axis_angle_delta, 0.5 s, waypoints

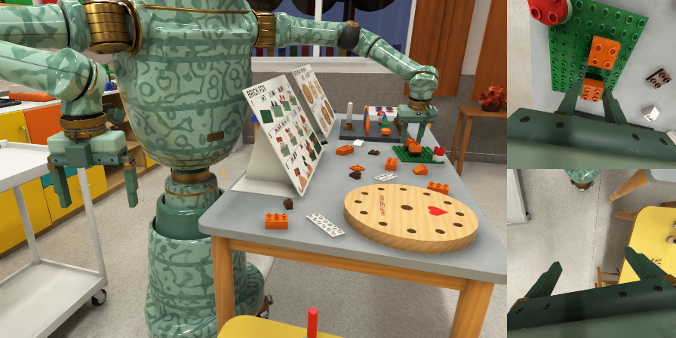R 334 -388 852, -1 0 -100, 68 74 0, 110. L 450 612 786, -13 17 -98, -79 -61 0, 40. Base. Camera 924 -548 1110, -70 63 -35, 67 74 -1

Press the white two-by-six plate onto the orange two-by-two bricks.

right position: 0.0 -0.1 -0.1
left position: 0.2 -4.2 3.0; rotation: -0.15 0.10 0.98 0.6; gripper: 4.7
base: 0.0 0.0 -0.1
